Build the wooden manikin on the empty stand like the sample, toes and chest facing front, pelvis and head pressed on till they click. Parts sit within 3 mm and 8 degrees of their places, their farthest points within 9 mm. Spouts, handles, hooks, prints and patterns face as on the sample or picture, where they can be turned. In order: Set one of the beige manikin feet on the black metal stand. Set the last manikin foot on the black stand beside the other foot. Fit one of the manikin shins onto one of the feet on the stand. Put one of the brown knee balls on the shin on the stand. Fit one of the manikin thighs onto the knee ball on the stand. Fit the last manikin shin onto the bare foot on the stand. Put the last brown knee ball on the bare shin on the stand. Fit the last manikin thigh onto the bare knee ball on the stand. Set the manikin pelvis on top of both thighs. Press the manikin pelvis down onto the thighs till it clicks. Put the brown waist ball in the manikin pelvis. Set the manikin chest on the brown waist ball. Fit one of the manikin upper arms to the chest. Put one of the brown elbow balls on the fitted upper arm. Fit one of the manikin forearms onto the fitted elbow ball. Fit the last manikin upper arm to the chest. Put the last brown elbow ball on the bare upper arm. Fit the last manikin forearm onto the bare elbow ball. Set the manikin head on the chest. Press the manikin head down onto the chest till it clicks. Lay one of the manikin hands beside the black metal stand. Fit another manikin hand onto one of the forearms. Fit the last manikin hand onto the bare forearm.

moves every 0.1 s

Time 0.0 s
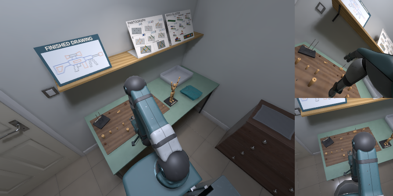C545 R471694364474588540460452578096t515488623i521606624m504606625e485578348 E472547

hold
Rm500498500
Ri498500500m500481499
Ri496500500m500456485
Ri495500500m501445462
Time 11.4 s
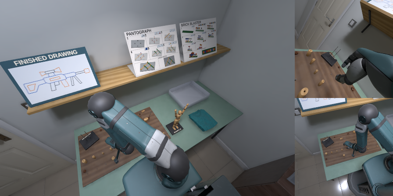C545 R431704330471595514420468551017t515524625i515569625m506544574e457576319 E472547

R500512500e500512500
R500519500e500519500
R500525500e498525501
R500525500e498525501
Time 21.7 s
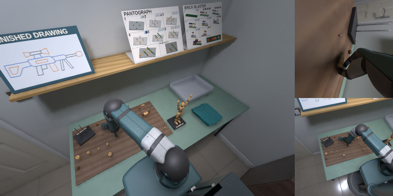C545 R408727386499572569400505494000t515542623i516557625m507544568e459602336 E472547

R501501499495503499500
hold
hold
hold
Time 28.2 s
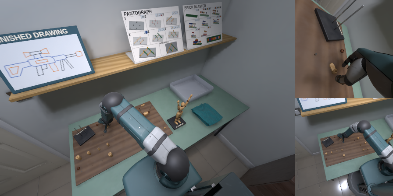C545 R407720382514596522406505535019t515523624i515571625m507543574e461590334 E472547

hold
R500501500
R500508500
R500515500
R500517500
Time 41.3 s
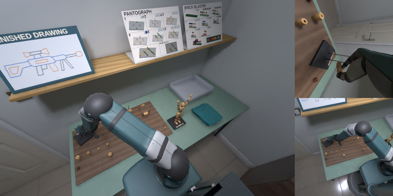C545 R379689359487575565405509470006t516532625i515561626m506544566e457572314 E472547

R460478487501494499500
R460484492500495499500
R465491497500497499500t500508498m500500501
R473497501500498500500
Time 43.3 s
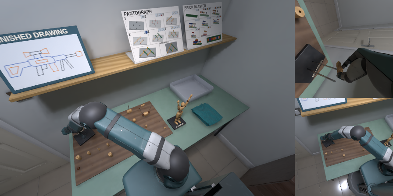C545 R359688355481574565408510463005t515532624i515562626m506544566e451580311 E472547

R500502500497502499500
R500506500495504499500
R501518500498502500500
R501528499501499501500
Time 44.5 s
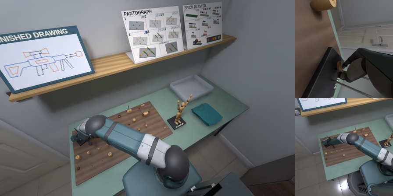C545 R359718355483575563407509464005t516533624i515562627m507545564e445606314 E472547

R500511499
hold
hold
hold
Rt501506498i501494498
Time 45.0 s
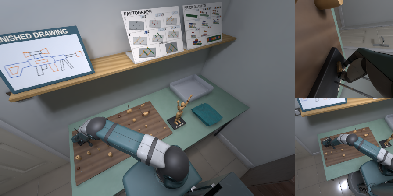C545 R359722355483575563407509464005t515533624i515561626m507545563e445609314 E472547

R501501500t500501500i500501500
Rt500498500i500502500
Rt500496500i499504500
Rt500491500i500510499m500500502
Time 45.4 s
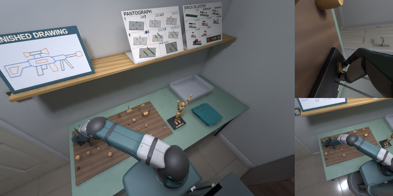C545 R359722355483575563407509464008t515531624i515563626m507545563e445609314 E472547

Rt500491500i500510499m500498506
Rt500496500i500509499m500499504
Ri500506500m500499507
Rm500500506
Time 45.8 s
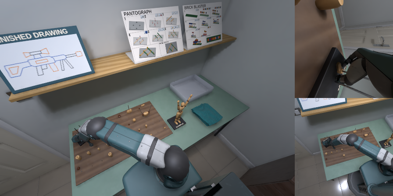C545 R359722355483575563407509464019t515524624i515571625m507544568e445609314 E472547

Ri500502500
hold
Ri501500501m500500502
Ri501499501
hold
R501498497500499500500i500498501
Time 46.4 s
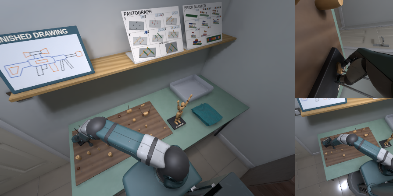C545 R359722355483575563407508464018t515524624i515572625m507543574e444609314 E472547

R503493490
R504487487499500501500i500498500
R503484488496503503500
R502486490494505503500
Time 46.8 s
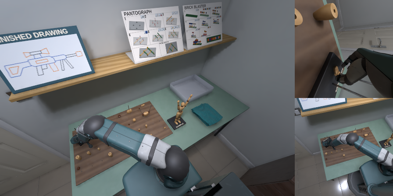C545 R360718351481577562407506465017t515524624i515570626m507543574e444602312 E472547

R501489493494505503500
R501493496496504503500
R501497499
hold
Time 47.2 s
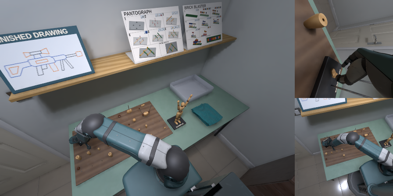C545 R361715348482580558405500470017t515524624i515570626m507543574e445599311 E472547

hold
hold
R500509500
R500517501499501500500
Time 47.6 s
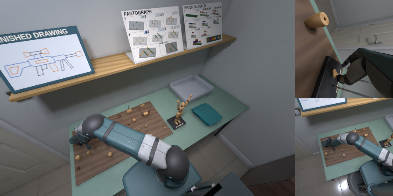C545 R361717348482580558405500470017t515524624i515570626m507543574e445600311 E472547

R500518501
R499514501500500500500
R497508498
R493502495500499500500
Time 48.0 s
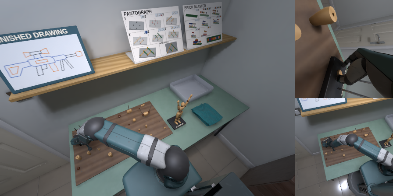C545 R360722348482580557405500470017t515524624i515570626m507543574e444606311 E472547

R491500493500498500500
R490500493
R490500495500499500500
R489500497500499500500
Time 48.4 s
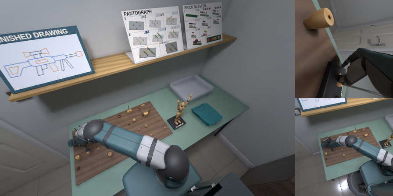C545 R355722346481580557405500468017t515524624i515570626m507543574e443608310 E472547

R489500498500499500500
R489500500
R489499502
R489500503
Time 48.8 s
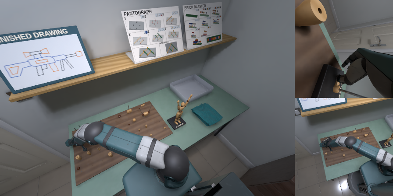C545 R351722346481580557405500467017t515524624i515570626m507543574e443612309 E472547

R490500505
R491499507
R493500508500501500500
R494500509
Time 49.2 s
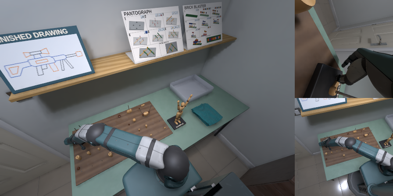C545 R347722349481580557405500468017t515524624i515570626m507543574e443616310 E472547

R495500510500501500500
R496500511500501500500
R498500511500501500500
R499500510500501500500
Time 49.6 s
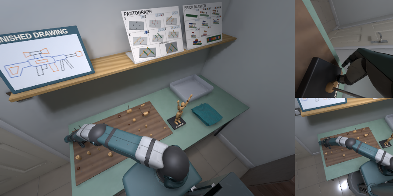C545 R346722354482580557405501470017t515524624i515570626m507543574e444620311 E472547

hold
hold
R500499500500500501500
hold
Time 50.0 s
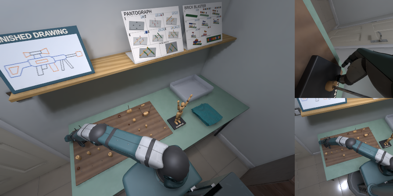C545 R345722355482580557405500470017t515524624i515570626m507543574e444621312 E472547

hold
R501500501
R501500502
hold
R500500501500500500500
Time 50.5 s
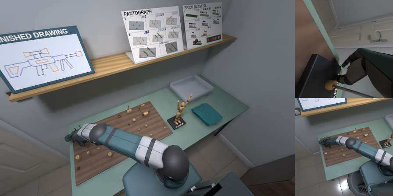C545 R346722355482580558404500470017t515524624i515570626m507543574e444621312 E472547

hold
hold
R503493492
R507486485499499500500
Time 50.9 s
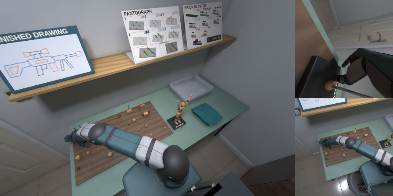C546 R346720353482580557405500470017t515524624i515570626m507543574e444619311 E472547

R513478481495502500500
R520473483491506499500
R529470491488510499500
R538470499488513500500
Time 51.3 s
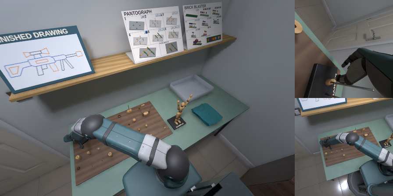C545 R356709347487587548402497480017t515524624i515570626m507543574e445599310 E472547

R545475509489514500500
R548480517491514499500
R548486525493514499500
R547490530495513500500
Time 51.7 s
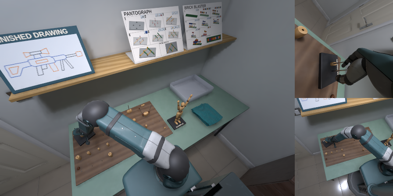C545 R376702354495592539400495500017t515524624i515570626m507543574e452582314 E472547

R547493532496513500500
R547494533497512500500
R547494534497512500500
R546494535497513500500
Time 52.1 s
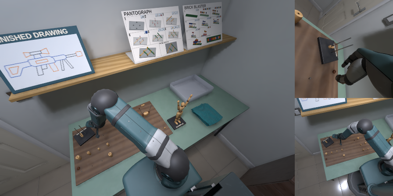C545 R396699367501594535402494519017t515524624i515570626m507543574e460574322 E472547

R546495534497513500500
R546495534497513500500
R547495534497513500500
R547495534497514500500
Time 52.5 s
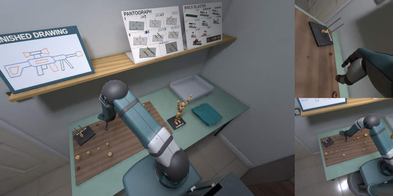C545 R413697379506595530407495535017t515524624i515570626m507543574e469570329 E472547

R547494534498514501500
R547494534498514501500
R547495534498514501500
R547496534497514501500
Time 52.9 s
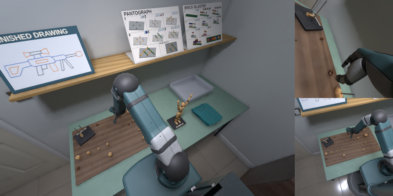C545 R435695394511596524417495556017t515524624i515570626m507543574e478566336 E472547

R547497535497514501500
R546500536497515501500
R545504536497515502500
R545508536497516503500
